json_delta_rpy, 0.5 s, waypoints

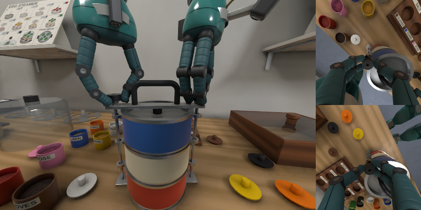R 408 -33 199, -1 -1 -100, -86 51 0, 15, tips 0 -16 145, 12 16 147, -12 16 147. L 379 121 199, 0 2 -100, 71 -70 -2, 17, tips 0 18 146, 12 -16 147, -12 -16 147. Base. Head 9 14. Camera 201 14 230, 96 14 -25, 15 -99 0

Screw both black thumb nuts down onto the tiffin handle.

{"right": {"position": {"x": 0.0, "y": 1.3, "z": 0.3}, "rotation": {"roll": 0.0, "pitch": 0.0, "yaw": 21.2}, "grip": 0.18, "thumb": {"thumb_x": 0.0, "thumb_y": -4.1, "thumb_z": 0.3}, "index": {"index_x": 0.0, "index_y": 4.2, "index_z": 0.2}, "middle": {"middle_x": 0.0, "middle_y": 4.0, "middle_z": 0.1}}, "left": {"position": {"x": -0.3, "y": -0.7, "z": 0.3}, "rotation": {"roll": 0.1, "pitch": -0.1, "yaw": 16.8}, "grip": 0.19, "thumb": {"thumb_x": 0.0, "thumb_y": 4.2, "thumb_z": 0.3}, "index": {"index_x": 0.0, "index_y": -4.1, "index_z": 0.2}, "middle": {"middle_x": 0.0, "middle_y": -3.8, "middle_z": 0.3}}, "base": {"forward": 0.0, "left": 0.2, "turn_left": 0.0}, "head": {"pan": 0.1, "tilt": 0.0}}
